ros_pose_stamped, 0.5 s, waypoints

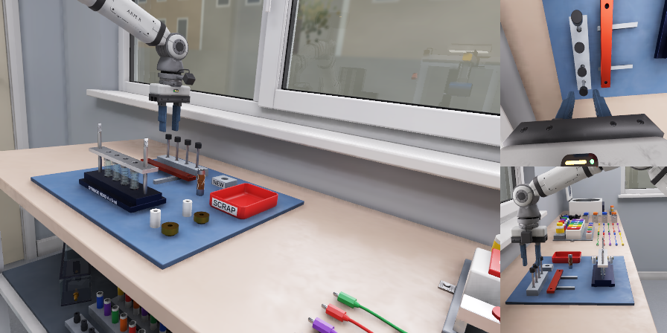R 692 -86 124, 0 0 -100, -100 2 0, 34. Base. Camera 68 -847 284, 78 57 -26, 61 -79 10
pose: {position: {x: 0.6924, y: -0.0863, z: 0.1235}, orientation: {x: -0.701, y: 0.713, z: 0.000, w: 0.001}}
gripper: {position: 0.0343}
base: {forward: 0.0000, left: 0.0000, turn_left: 0.000}

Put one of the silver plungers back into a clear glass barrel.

pose: {position: {x: 0.6923, y: -0.0868, z: 0.0962}, orientation: {x: -0.701, y: 0.713, z: -0.001, w: 0.003}}
base: {forward: 0.0002, left: 0.0000, turn_left: 0.000}
